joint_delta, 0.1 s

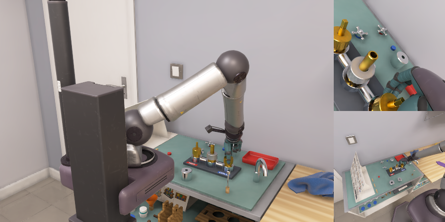R joints 50 58 38 102 -16 5 -42, 561 -101 82, -1 0 -100, 92 40 -1, 33, tips 13 23 124, 24 71 125, 6 72 125, -10 43 56, -22 42 51. Torso joints 737. Base. Camera -607 -609 724, 77 56 -32, 58 -81 -1

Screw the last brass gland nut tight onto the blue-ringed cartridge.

R262403260570733324691485t507533488i499488497m500485495r500500500l500500500
